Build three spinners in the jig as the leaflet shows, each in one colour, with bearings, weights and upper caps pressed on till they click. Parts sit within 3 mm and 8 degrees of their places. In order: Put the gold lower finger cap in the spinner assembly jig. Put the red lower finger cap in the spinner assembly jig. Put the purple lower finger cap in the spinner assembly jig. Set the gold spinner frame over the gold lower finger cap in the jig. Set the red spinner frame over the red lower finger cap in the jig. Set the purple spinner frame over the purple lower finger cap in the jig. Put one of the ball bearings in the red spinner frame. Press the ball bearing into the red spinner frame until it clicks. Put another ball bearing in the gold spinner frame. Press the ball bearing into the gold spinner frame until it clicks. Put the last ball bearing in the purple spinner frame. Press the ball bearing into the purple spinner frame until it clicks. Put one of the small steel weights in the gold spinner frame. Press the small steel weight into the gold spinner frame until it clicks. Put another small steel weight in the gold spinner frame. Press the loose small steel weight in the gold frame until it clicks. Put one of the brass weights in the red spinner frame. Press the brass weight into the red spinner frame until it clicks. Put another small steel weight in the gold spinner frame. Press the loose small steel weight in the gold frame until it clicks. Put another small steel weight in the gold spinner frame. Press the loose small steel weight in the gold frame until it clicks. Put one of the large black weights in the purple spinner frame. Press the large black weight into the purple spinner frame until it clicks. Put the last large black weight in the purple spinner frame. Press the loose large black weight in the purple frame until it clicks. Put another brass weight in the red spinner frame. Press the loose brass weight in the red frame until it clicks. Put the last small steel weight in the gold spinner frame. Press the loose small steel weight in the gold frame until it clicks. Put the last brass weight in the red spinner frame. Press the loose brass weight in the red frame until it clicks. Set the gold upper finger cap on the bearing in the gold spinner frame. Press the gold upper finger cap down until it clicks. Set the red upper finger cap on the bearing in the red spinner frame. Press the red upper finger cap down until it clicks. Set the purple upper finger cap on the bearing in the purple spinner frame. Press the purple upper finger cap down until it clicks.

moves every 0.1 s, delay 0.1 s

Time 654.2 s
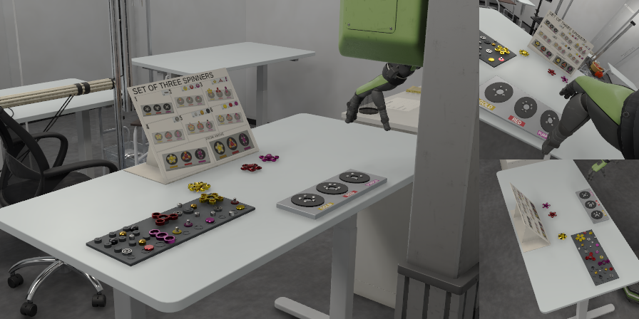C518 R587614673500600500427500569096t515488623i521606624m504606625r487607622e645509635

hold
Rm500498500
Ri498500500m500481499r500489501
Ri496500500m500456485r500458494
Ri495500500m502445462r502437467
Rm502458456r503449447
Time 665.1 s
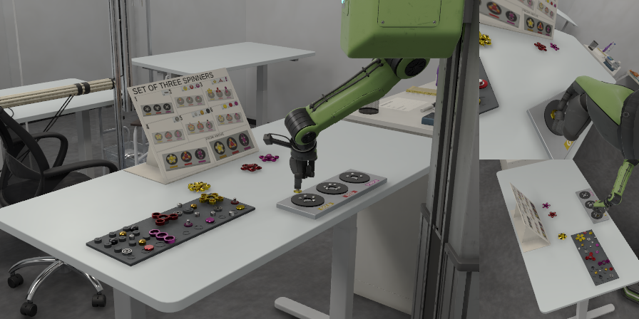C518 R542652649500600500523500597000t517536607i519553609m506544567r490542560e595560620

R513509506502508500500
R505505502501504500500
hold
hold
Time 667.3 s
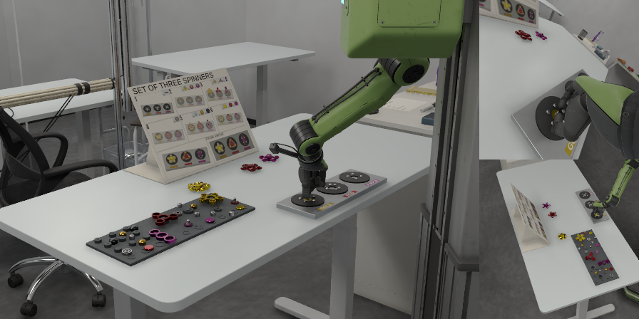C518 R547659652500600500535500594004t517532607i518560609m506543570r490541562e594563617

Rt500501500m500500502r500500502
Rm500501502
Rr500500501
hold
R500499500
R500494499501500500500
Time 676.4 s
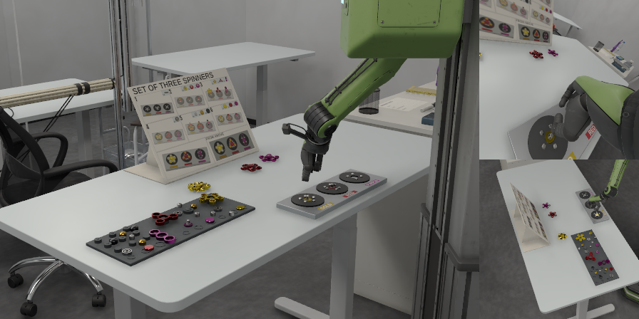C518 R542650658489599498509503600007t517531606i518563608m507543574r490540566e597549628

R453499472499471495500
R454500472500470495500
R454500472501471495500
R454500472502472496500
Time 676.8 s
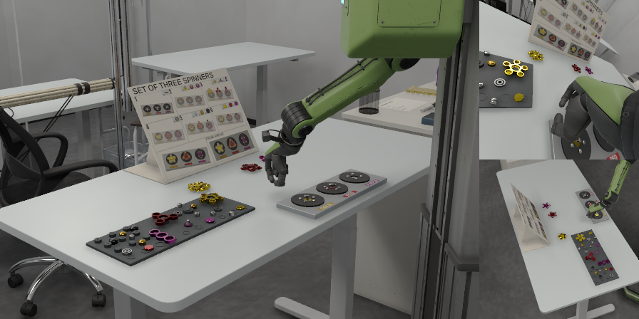C518 R522650646500600494465506594007t517531606i518563608m507543574r490540566e592558624

R455502473503473497500
R455503473504473497500
R455503472505473497500
R455504472506473498500
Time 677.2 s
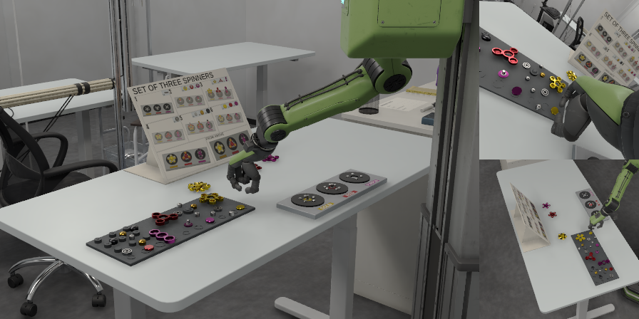C518 R502650635507600500431505572007t517531606i518563608m507543574r490540566e583569615

R455506472506473499500
R456507472507474499500
R461509475507476499500
R469510480507480500500
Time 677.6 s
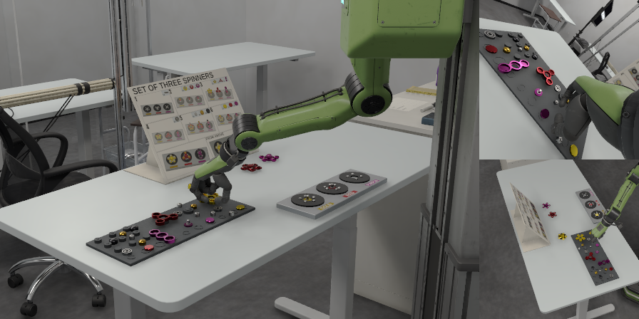C518 R482653623508599513408502540007t517531606i518563608m507543574r490540566e570579604

R480511486505486500500
R490510492502493500500
R496506497
R499501499500499501500
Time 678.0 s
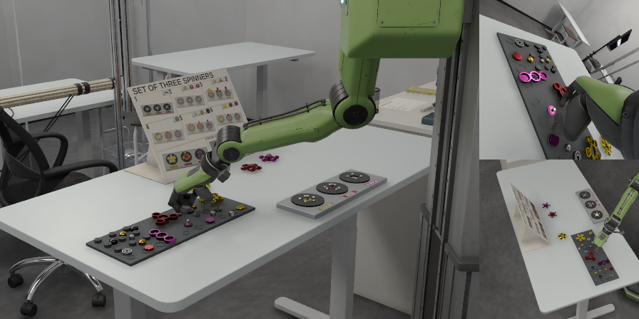C518 R472657617505598521402501519007t517531606i518563608m507543574r490540566e562583597

hold
R501500500
hold
hold
R497501501
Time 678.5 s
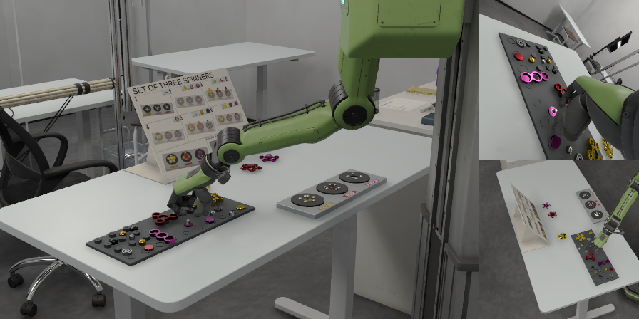C518 R472658617504598521402500518007t517531606i518563608m507543574r490540566e562583597

R495503501
R495504501
R497505500
R498506500
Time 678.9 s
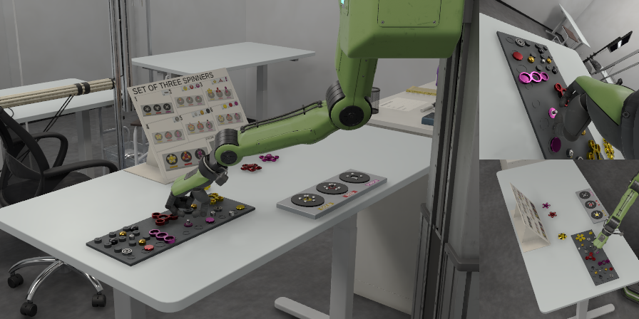C518 R470659618504598521402500518007t517531606i518563608m507543574r490540566e560583596

R499506500t500504500i500496500
R500505500t500505500i500495500
R500503500i500495500
Ri501495500
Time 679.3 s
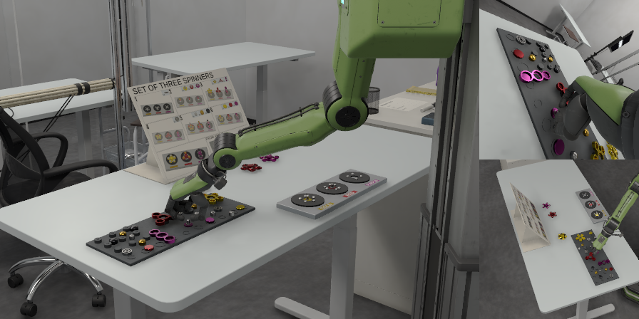C518 R470661618504598521402500518003t517534606i518560608m507543574r490540566e558583595

Ri501495500
Rt501501500i501495500
Rt500502500i500495499
Rt501498500i500499499
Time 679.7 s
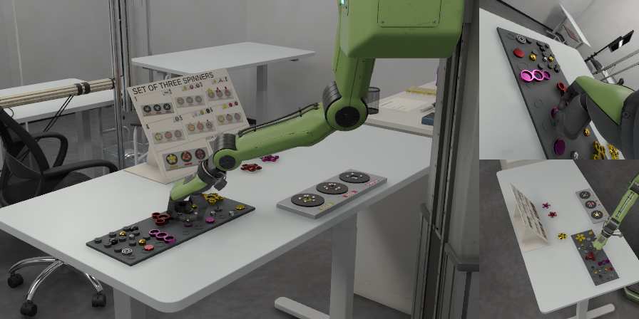C518 R470661618504598521402500518000t517536606i519555608m507543574r490540566e558583595

R501501500t500501499i500497498m500500499r500500499
R501500500t501502498m500500497r500500497
R500495500t500503498
R501489500m500500497r500500497
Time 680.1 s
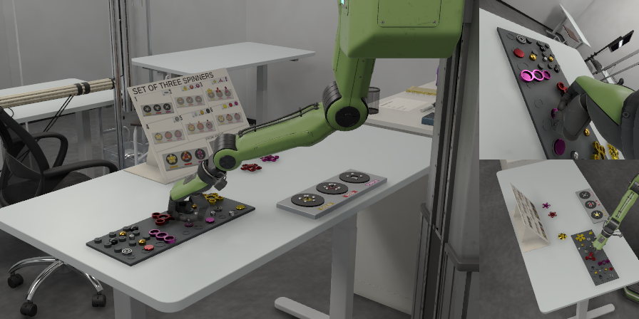C518 R470661618504598521402500518000t518536606i519553608m507544573r490540565e558583595

R507481504500503500500m500500497r500500497
R515477510500506499500m500500497
R527479519500508499500t500502499m500500497r500501498
R536485525499511499500
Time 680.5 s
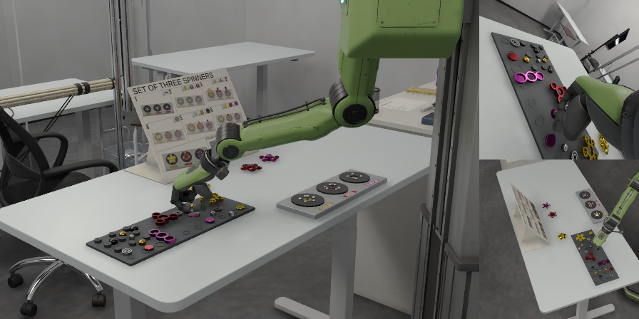C518 R473654620505598521403500522000t517536606i519554608m507544569r490540561e563582599

R541490529499512499500
R542492530500511499500m500500501
R543494529500510499500
R543496529500510499500
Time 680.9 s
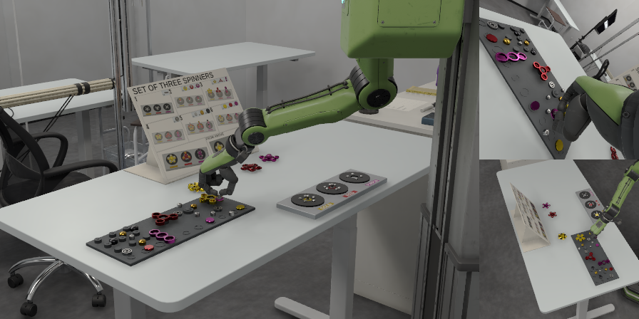C518 R490649632510598519408502538000t517536606i519553608m507544567r490541560e577574611

R542497530499509499500
R542497530499509499500
R542497530499510498500
R543498530499511498500
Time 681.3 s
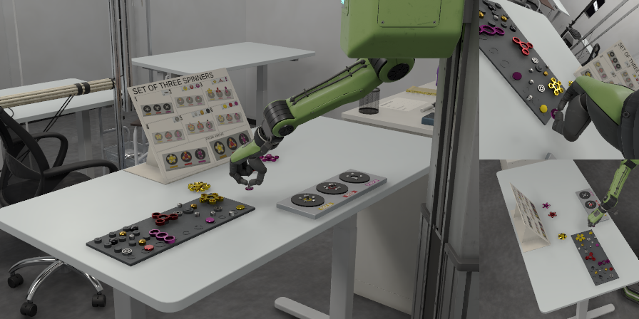C518 R510647644513598516414503551000t517536606i519554608m507544568r490541560e588560624

R543499530499511498500
R543500529500512498500
R542500529500513498500
R543500529500513498500
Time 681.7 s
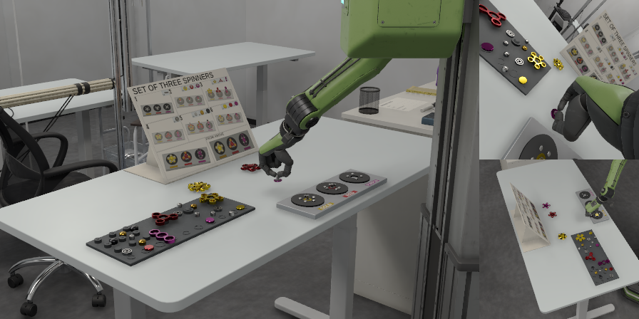C518 R529647657519598512424506565000t517536606i519553608m507544568r490541560e592547633

R543501529500513499500
R543501529500513499500
R543502530501513499500
R543503530501513500500
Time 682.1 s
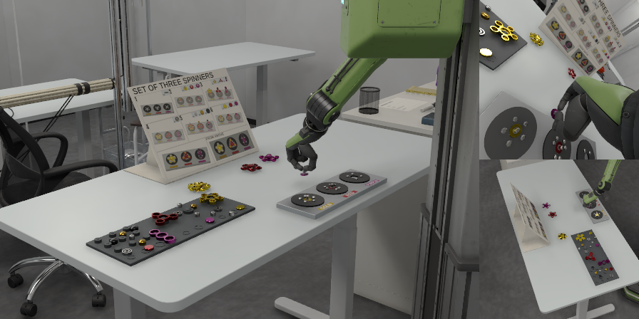C518 R548647670522597508438508578000t517536606i519554608m507544568r490541560e594538637

R543503529501513500500
R543504529502513501500
R543506529502514501500
R542507528503514502500
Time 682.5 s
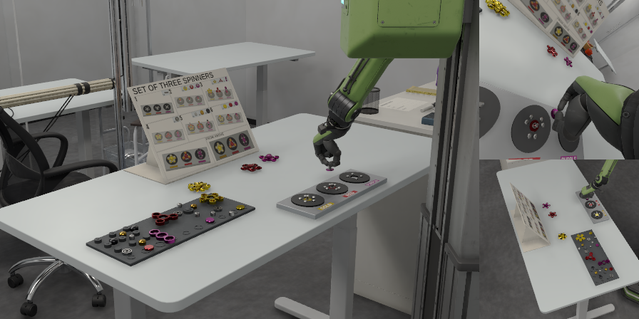C518 R567649683523597505455506589000t517536606i519554608m507544568r490541560e596536637

R536509525503513502500
R528511520504510501500
R516510512503507501500
R506507505502504500500
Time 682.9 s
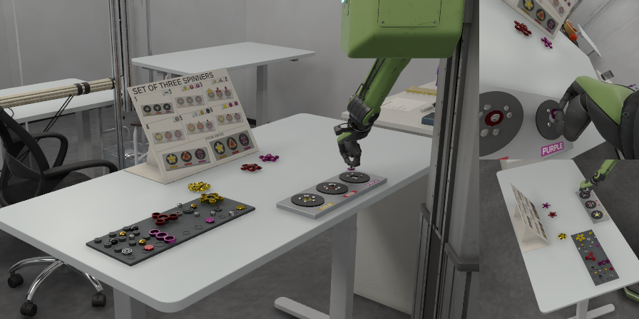C518 R583653693521598505473501596000t517536606i519553608m507544568r490541560e598543632

R502504502
hold
R500500500500500500500
hold
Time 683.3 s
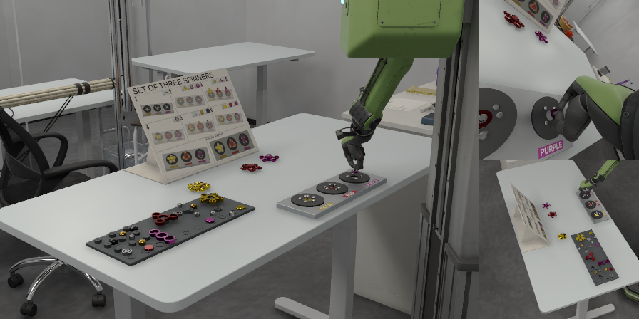C518 R585655695521598505476500597000t517536606i519553608m507544568r490541560e597547630

hold
R499502500
R499504499
R500505499
R501505500
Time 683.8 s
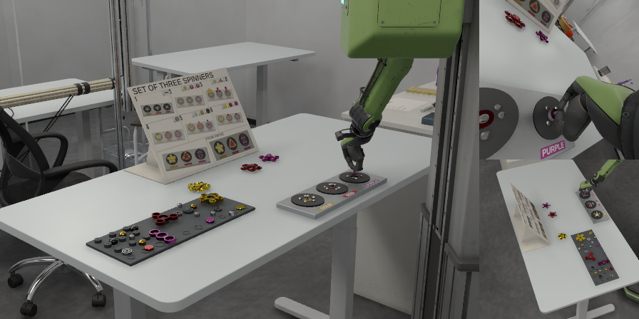C518 R585656694521598505476500597000t517536606i519553608m507544568r490541560e596548630

R500505500
R500505500
R499505500
R500503500i500498499
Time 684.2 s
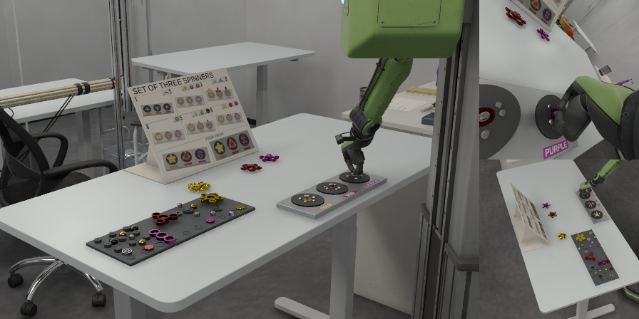C518 R585658695521598505476500597000t517536606i519553608m507544568r490541560e595551628

R500502499t500501500i500499500
Rt500499500i500501500
Rt500497500i500502500
Rt500496500i499504499
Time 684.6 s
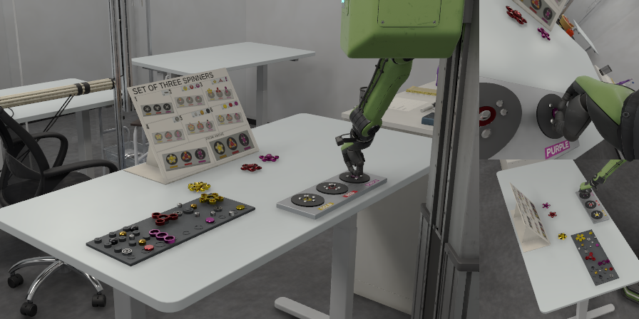C518 R585659694521598505476500597000t517535606i519554608m507544568r490541560e594552628

Ri499506500m500500502r500500502
Rt500500501m500499503r500499504
Rm500499503r500499505
Rm499500502
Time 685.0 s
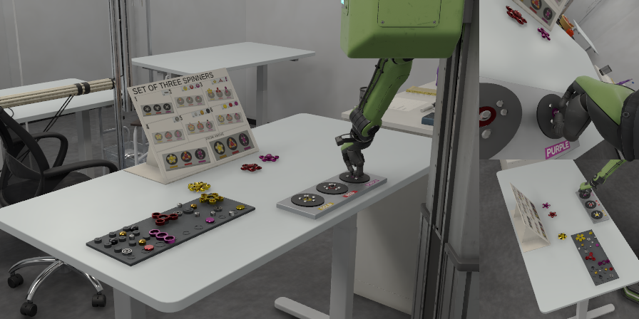C518 R585659694521598505476500597004t517533606i518560608m507543570r490541563e594553627

Rm499500502r500500502
Rm500500502r500500501
Rm500500502r500500501
Rm500501502
R500499500
R500496500
R499492500t500496500i499504500
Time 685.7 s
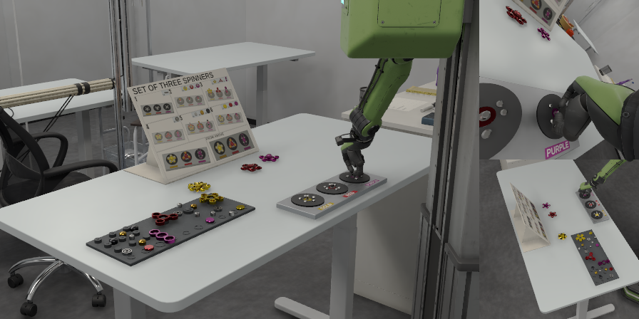C518 R585659694521598505476500597004t517533607i518561608m506543574r490540566e594552628

R494485498500499501500t500487500i499512500
R486481494499497501500t499482503i498518501
R471484487498495502500t499485503
R458490482498494503500t499492501
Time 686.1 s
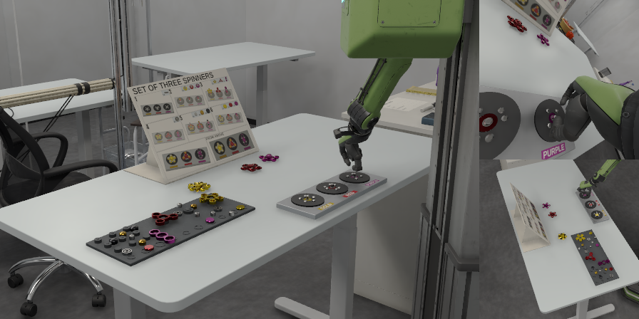C518 R582653694520598505474500597020t517522608i517572609m506544574r490540566e597545632

R452493480498494504500
R452495479499494504500
R452497479499495504500
R452498480499495505500
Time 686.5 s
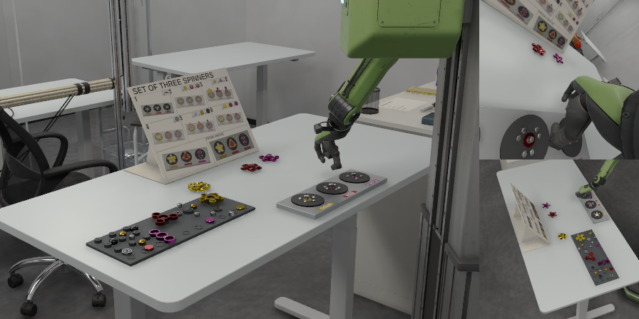C518 R562650686515599505466501594032t516514609i516579609m506544574r490540566e595540635

R451499480499495505500
R451500480500496505500
R451501480500497505500
R452501481500497505500
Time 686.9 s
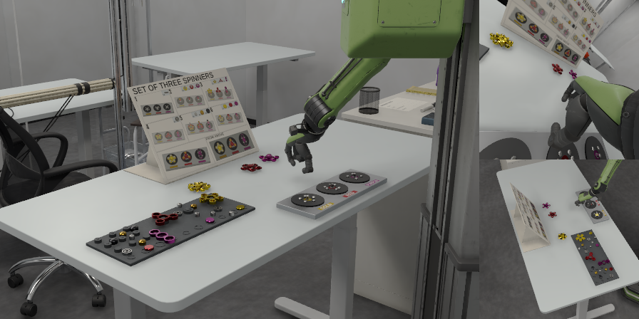C518 R540650677507600505459499591032t516514608i516579609m506544574r490540566e591545634

R452502480499498505500
R451503480499499505500
R451503481499499504500
R452504481498499504500
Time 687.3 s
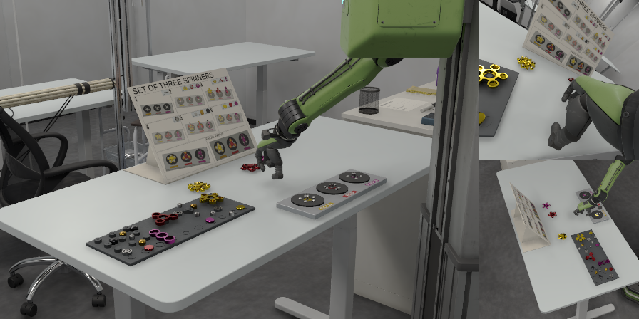C518 R519651668500600504457496590032t516514608i516579609m506544574r490540566e585556629

R452506481497499504500
R453508482497499504500
R458510484497498503500
R466512486497498502500
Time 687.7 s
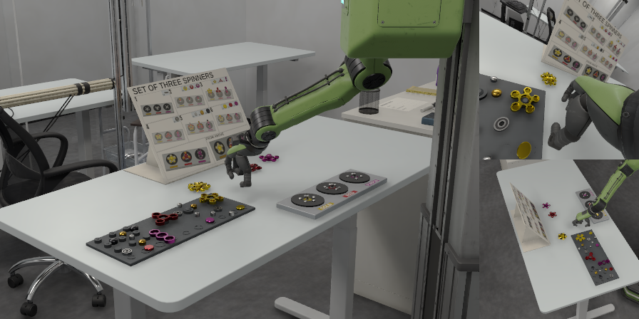C518 R497653660494600500456497590032t516514608i516579609m506544574r490540566e573568620

R479511491
R490509496499500501500
hold
R500501500
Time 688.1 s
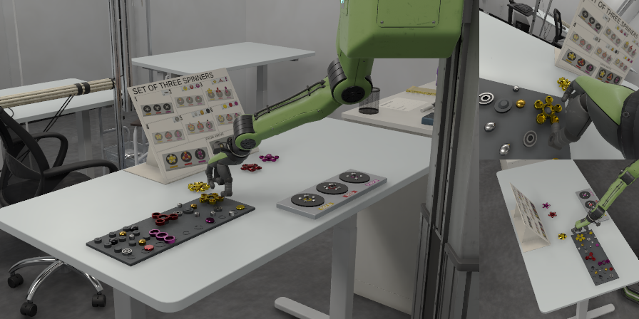C518 R487658656492600497454499589032t516514608i516579609m506544574r490540566e563573615

R501500500500500500500
hold
hold
R500500500501498500500
R501501501501497500500
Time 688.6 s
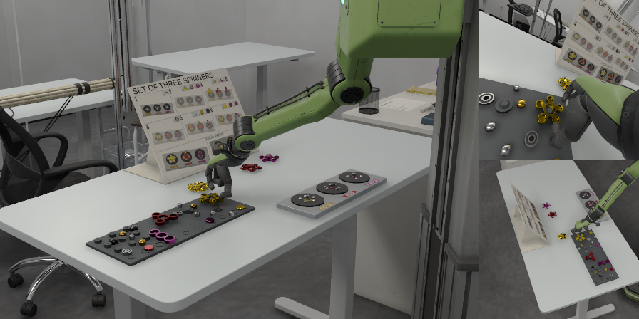C518 R487659656492600497454499589032t516514608i516579609m506544574r490540566e563574614

R501502501501497500500
R500503500500497501500
R500507500
R500511500t500504498i500496498
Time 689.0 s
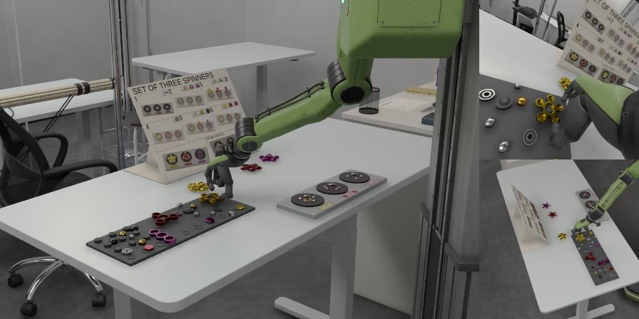C518 R487660656492600497450498587032t516514608i516579609m506544574r490540566e563574614

R500508500499500499500t500505498i500495499
R499503500
R500501500t501503499i500502500
R501501500500500500500i500498499m500500499
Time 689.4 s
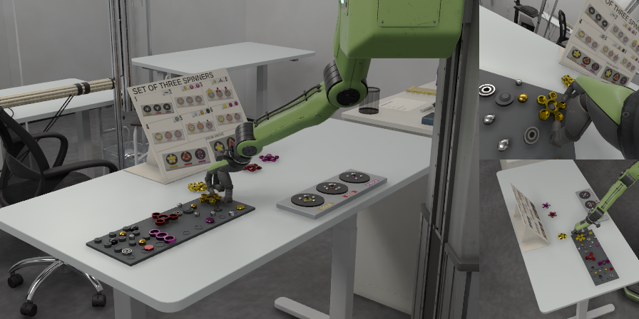C518 R487663656492600497450499586027t516518607i516576608m506544574r490540566e561575613

Rt501505499i501495498m500500497r500500497
R500500500t500506499i501492498
Rm500500497r500500497
Rt500506499m500500497r500500497
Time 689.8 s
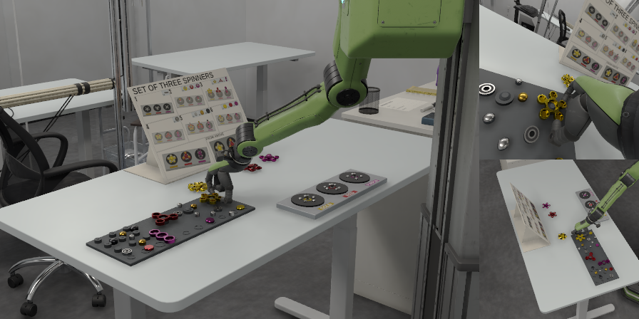C518 R487663656492600497450499586026t517519606i516576607m506544572r490540564e561575613

R499499500t500507499i501492498m500500497r500500497
R499494500t501509498i502491497m500500497r500500497
R501488500500502500500m500500497r500500497
R510481499500506500500t501510498i501490497m500500497
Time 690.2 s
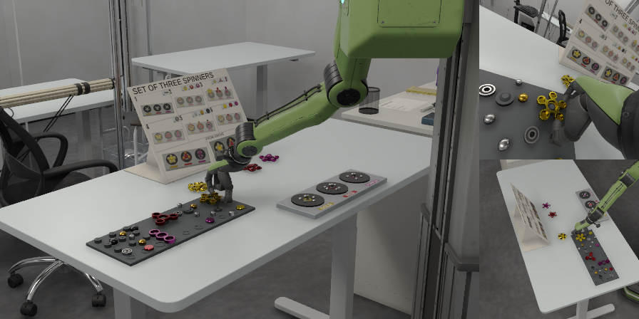C518 R487662656492600497450499586025t516519606i516575607m506544569r490540560e561574613

R521477497499511500500m500500497r500501498
R538481495497519500500
R551488493496525500500m500501497r500501498
R556493492496529500500
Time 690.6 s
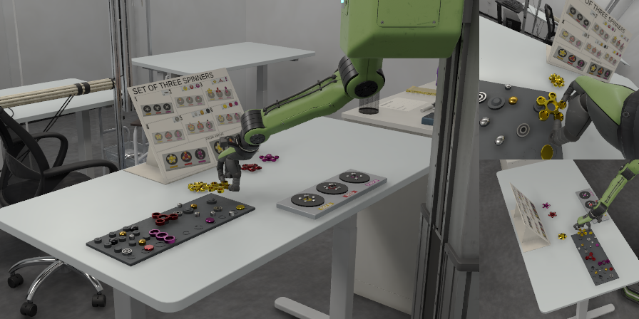C518 R496654655492600496466501594025t516519606i516575607m506544565r490541558e573570618

R556497491498530500500
R555500491499530500500r500502499
R555502492501530500500
R554504492502530500500
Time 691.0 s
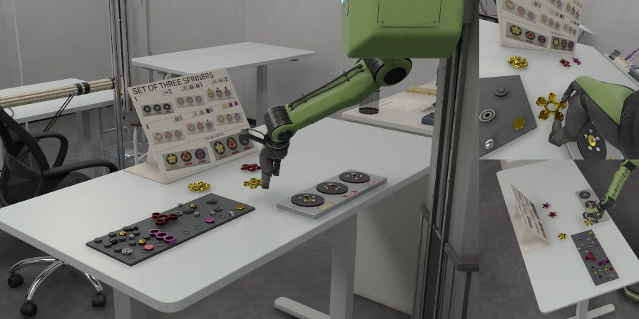C518 R520651652489599497509504600026t516519606i516575607m506545563r490542556e586564621

R553505491503529501500
R547507492503526501500
R538509494503522500500
R525511496502515499500
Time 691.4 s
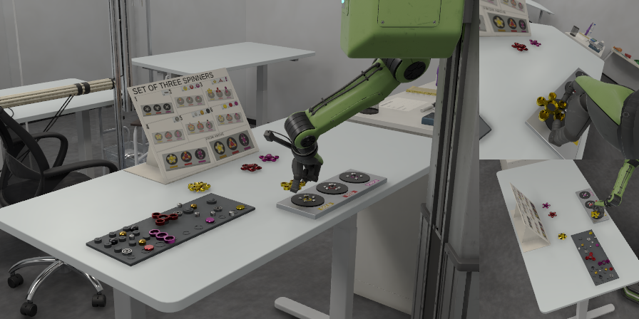C518 R543653649488599506549501587026t516519606i516575607m506545563r490543555e595562618

R513510498501509499500
R504506498500504500500
hold
R500500500
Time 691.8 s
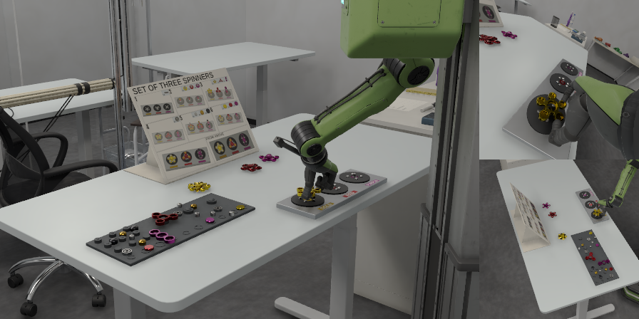C518 R550657647490599510563499578026t516519606i516575607m506545563r490543555e596564615

hold
hold
hold
R499502500500503502500
R499504500501505504500
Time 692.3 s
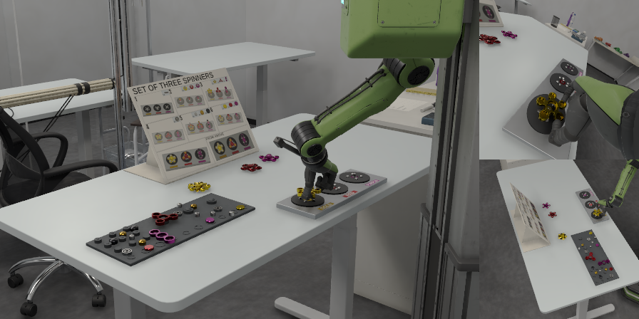C518 R550657647490599510563499578026t516519606i516575607m506545563r490543555e596564615

R499505500501505504500
R500506500500503504500
R500506500
R500505500
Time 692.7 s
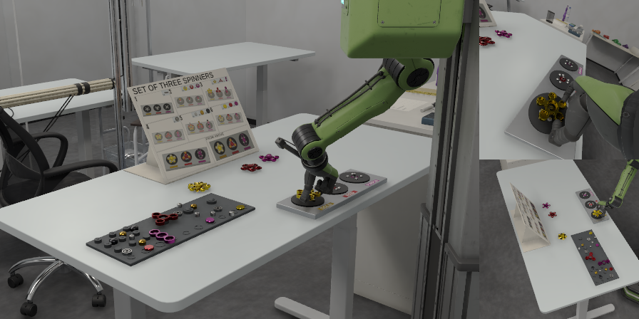C518 R550660648484598511567502574026t516519606i516575607m506545563r490543555e595565614

R499504500500501500500
R500503500t501507498i501493498
R500501499500500500500t500502500i500497500
Rt500499500i500501500
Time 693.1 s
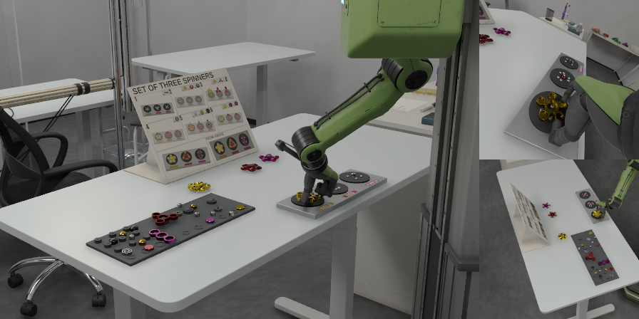C518 R549661648484598511568503573026t516519606i516575607m506545563r490543555e595566613

Rt499498501i500502500
Rt499498501i500502500
R500500500
Rt500499500
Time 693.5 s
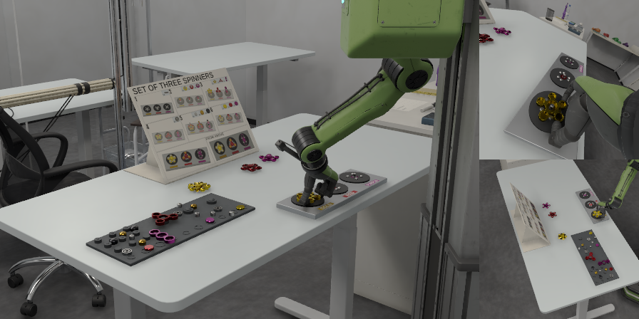C518 R549661648484598511568503573029t516517608i516578608m506545563r490543555e595566613

Rt500499500
hold
R500498500
R500496500
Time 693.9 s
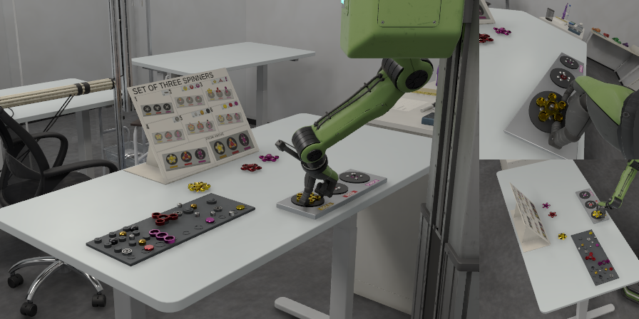C518 R549661648484598511568503573030t516516608i516578608m506545563r490543555e595566613

R500496500m500499504r500498504
Rm500499506r500497506
R500499500500500500500m500500506r500498507
Rm500500506r500499506
